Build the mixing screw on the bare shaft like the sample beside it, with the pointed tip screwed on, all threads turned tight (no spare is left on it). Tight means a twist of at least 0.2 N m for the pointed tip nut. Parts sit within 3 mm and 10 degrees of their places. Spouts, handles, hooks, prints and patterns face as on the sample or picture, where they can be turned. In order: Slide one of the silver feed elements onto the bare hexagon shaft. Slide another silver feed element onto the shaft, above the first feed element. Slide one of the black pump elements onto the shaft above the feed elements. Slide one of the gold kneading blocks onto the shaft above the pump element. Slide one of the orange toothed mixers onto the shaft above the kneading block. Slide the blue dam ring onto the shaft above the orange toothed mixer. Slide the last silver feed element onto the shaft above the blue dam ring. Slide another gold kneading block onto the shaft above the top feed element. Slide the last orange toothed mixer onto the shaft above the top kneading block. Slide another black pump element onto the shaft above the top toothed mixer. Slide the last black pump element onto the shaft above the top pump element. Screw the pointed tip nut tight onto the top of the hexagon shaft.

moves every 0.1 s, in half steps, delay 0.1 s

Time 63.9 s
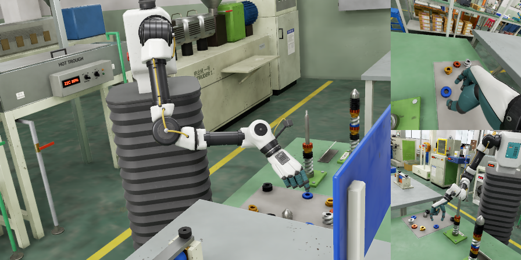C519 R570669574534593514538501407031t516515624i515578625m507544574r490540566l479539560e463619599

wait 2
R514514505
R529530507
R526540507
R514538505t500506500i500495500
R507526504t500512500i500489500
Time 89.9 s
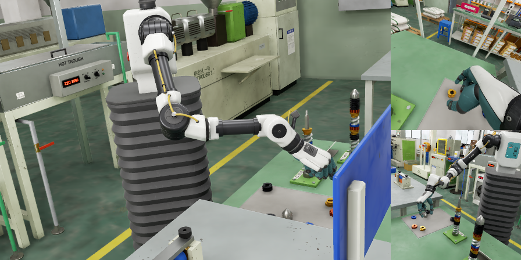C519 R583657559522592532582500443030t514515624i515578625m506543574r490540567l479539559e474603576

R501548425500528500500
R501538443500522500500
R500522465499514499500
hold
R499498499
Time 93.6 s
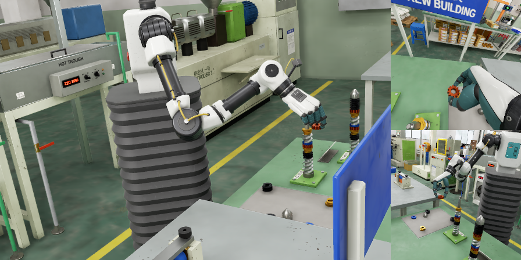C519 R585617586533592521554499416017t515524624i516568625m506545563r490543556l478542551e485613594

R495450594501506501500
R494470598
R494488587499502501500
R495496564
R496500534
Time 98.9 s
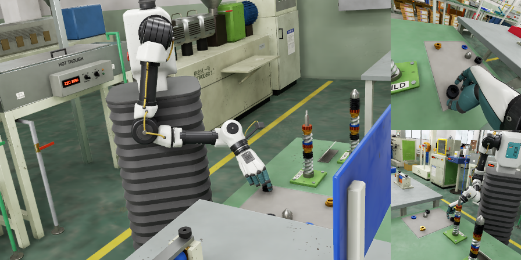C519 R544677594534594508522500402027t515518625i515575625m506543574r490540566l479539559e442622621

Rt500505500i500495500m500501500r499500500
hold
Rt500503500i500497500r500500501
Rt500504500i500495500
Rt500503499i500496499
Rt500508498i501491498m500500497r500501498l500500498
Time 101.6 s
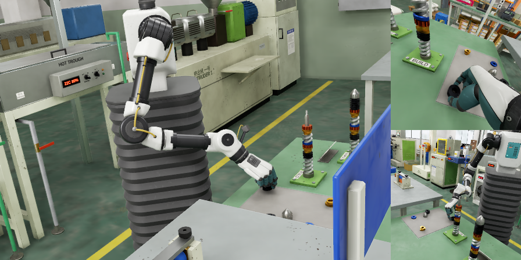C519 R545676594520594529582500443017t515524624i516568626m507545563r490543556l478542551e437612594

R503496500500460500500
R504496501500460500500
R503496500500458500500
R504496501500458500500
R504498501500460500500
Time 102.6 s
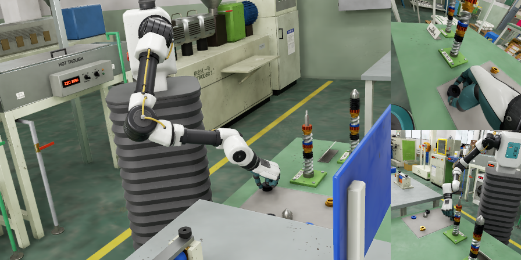C519 R545676594498594535600499506018t516524624i515568625m507545563r490543556l478542551e447601575

R500500503t500495500i501505500
Rt500492500i500510500m500499505r500500503l500498504
Rt500494500i500507500m500499506r500499504l500499503
Rt500497500m500500506r500498507l501498506
Rm500500506r500499504l500500503
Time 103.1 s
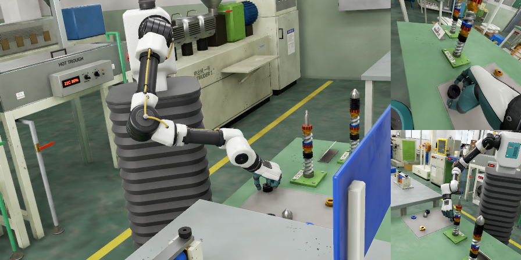C519 R545677594497594535599499511030t515516624i516578625m507544568r490542559l478541554e449601575

R501484501m500499505r500501504l500500503
R499456501499502501500r500500502l500500502
R497446500499512501500m500500502r500500502
R493462502500526500500
R493480502500536500500r500499501l501500501
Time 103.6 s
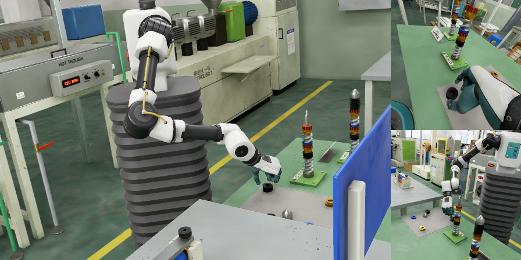C519 R545670593497594534600500508030t515516624i516578625m507543573r490541564l478540558e447596570

R492492503500540500500r500499501
R493496502500540500500
R493498502500540500500r500500501l500499501
R492498500500540500500
R492498500500542500500
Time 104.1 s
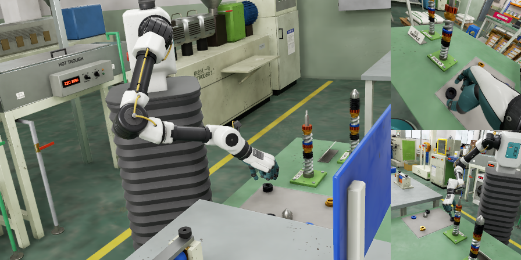C519 R543668593509594533597500475030t515516624i516578625m507544574r490540566l479540559e438600576

R493498502500542500500
R493498502500540500500
R494498500500540500500
R494498500500540500500
R496498502500538500500
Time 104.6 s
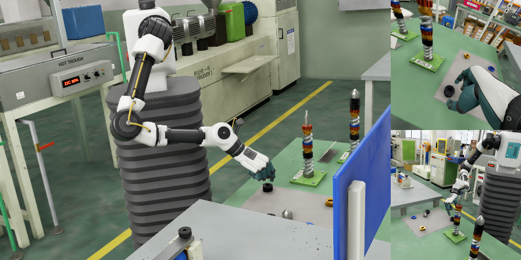C519 R541668593520594528581500441030t515516624i516578625m507544574r490540566l478539560e432606588

R494498503500538500500
R494498503499536501500
R496498502499528501500
R499498501500518500500
hold
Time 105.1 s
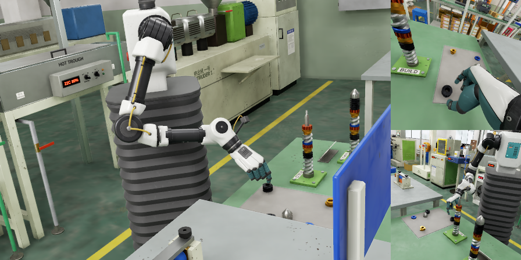C519 R540668592528594521559500419030t515516624i516578625m507544574r490540566l478539560e432613601

hold
hold
hold
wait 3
R516516506
R530532509
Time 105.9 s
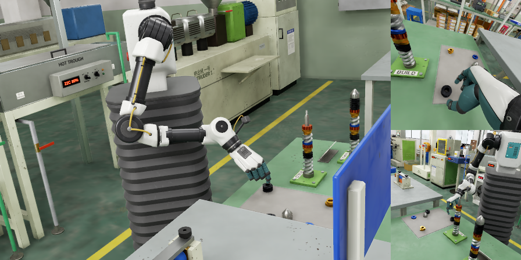C519 R540668592529594520556500417030t515516624i516578625m507544574r490540566l478539560e432613602

R527542509
R514538505t500506500i500494500
R506526505t500512500i500488500
R504508504t500508500i500491500
R503498503i500496499r500500499l500500499
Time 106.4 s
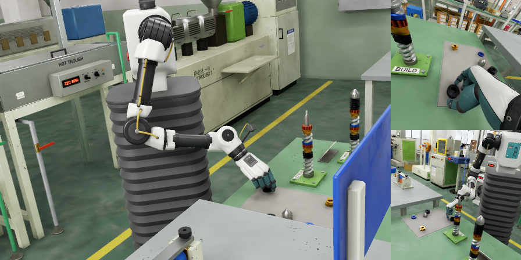C519 R544677594529594520556500417023t515520624i515573626m507544574r490540566l478539560e437618608

R503496503t501508498i501493498m500500497r500500497l501500498
Rt501513497i501488497l501500497
Rm500500497r500500497
R501492501t500513497i501487497m500500497r500500497l501500497
R501468501t501513497i502486497m500500497r500500497
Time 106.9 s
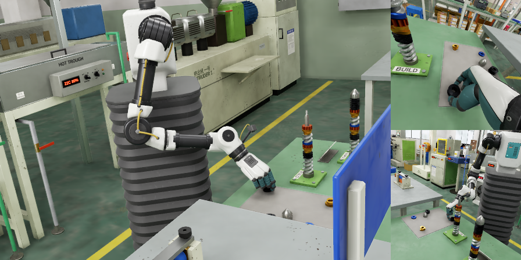C519 R545677594529594520556500417017t515525624i515569625m507544571r490540563l479539557e438618609

R504442501497494500500m500500497r500500497l501501498
R517420502499482501500m500500497r500500497l500500498
R533412500500472500500
R552416499500466500500m500500497r500501497l500500498
R564426502500462500500
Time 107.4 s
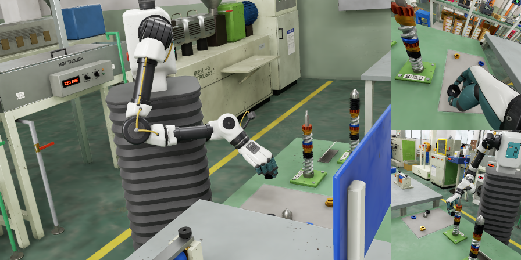C519 R549660594526594523567500426017t515525624i516568625m507544566r490540559l479539553e440614595

R567432504500460500500i501487497m500500497
R563432506500462500500m500501498r499501499l500501499
R557428509500462500500
R549424512500462500500
R543420515500460500500r500501499l500501499
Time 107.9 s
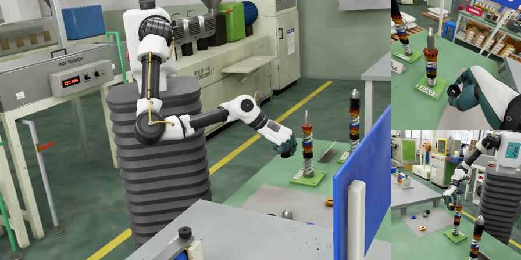C519 R563645595518594530586500450017t515525624i515569625m507545563r490541557l479540552e453607580

R538420518500462500500
R529418521500462500500
R524416525500462500500
R517414526500462500500
R515416528500462500500
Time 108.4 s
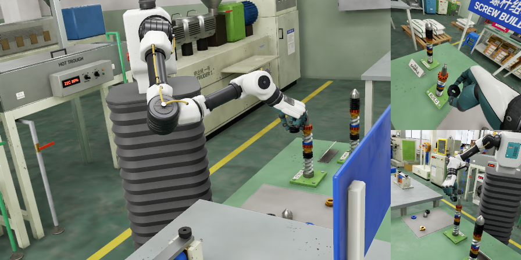C519 R572625599506594534598500482017t515525624i515569625m507545563r490542556l478541551e467592565

R528430529500464500500
R545446534503466500500
R555470535503472500500
R555488532500480500500
R539498523500490500500
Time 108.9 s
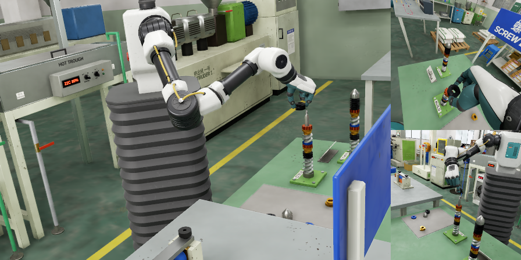C519 R580609606496594535599500513017t515525624i515569625m507545563r490542556l478541551e484594570

hold
hold
hold
hold
hold
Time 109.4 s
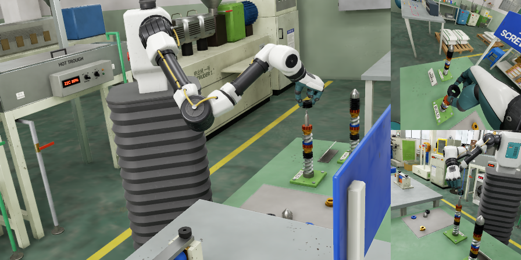C519 R585609608494594535598500518017t515525624i515569625m507545563r490542556l478541551e492599578

hold
R499498504
hold
R497496503
hold
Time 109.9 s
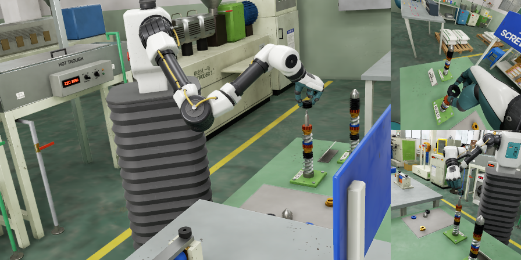C519 R585610609494594535598500517017t515525624i515569625m507545563r490542556l478541551e491599578

hold
R497516503
R496536502
R496550502
R497552503t501510498i502490498r500501500
R499554504t500503499i500497499r500501500
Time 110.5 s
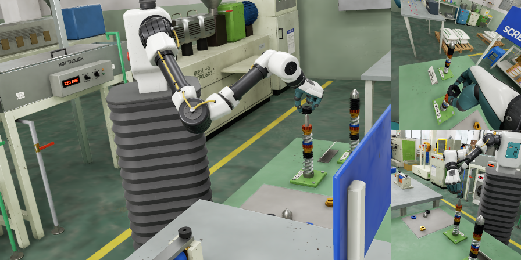C519 R584616609494594535598500517017t515525624i515569625m507545563r490542556l478541551e489602580

R499550501t500499500i500501500r500499500
R497530503t500497500i500503500r500499500
Rt500495500i500505500
Rt500491500i500508500m500499505r500499504l500500503
R499496501t500493500i500506500m500498507l500499503
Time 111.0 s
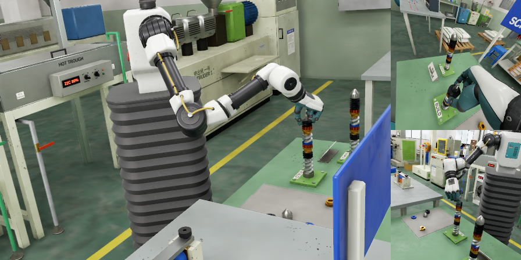C519 R584626609494594535598500517022t515522624i515572625m507545563r490542556l478541551e487606583

Rt500496500m500498508r500499507l501498506
Rm499500506l500499503
Rm499501504r500500504
R500496500r500500502l500500502
Rr500500502
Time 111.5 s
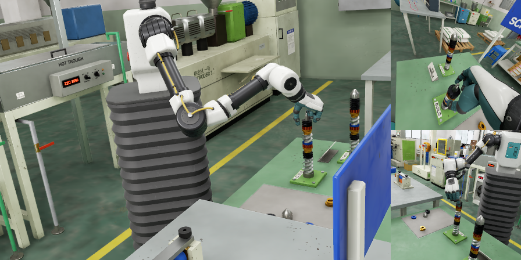C519 R584626609494594535598500517030t515515624i515578625m506543573r490540563l478540556e487606583

Rm500500501r500500502
Rl500500502
hold
R501494487l501500501
R506490462
R499496434497498500500
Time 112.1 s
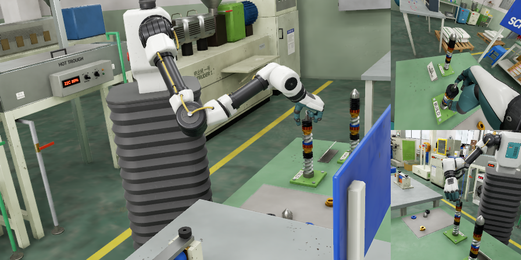C519 R585626607494594534598500517031t515515624i515578625m506544574r490541566l479540559e487605582

R481514417496492499500
R461532412493484499500
R449544417493480499500
R442550424491478498500
R439556425491478498500
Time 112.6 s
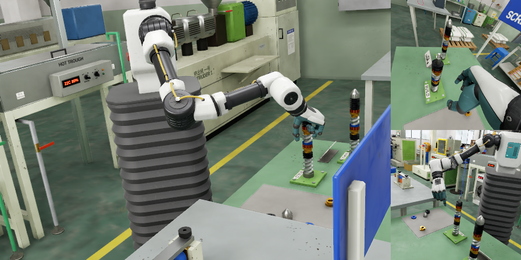C519 R577633585491595529596500529031t515515624i515578625m506544574r490541566l479540559e479591566

R442554424491478498500
R440556423493478496500
R440554426491478495500
R439556425490478496500
R440554423490478496500
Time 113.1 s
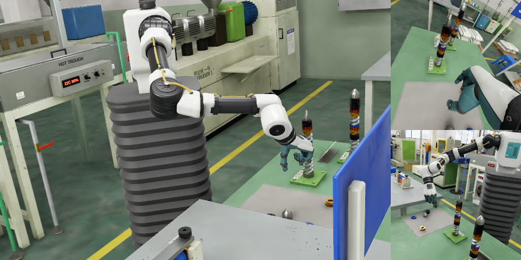C519 R561648565490598520588500547031t515515624i515578625m506544574r490541566l479540559e471578557

R440554426493478496500
R439554425493478496500
R439554425491476495500
R446548434491480495500
R457538447494484495500
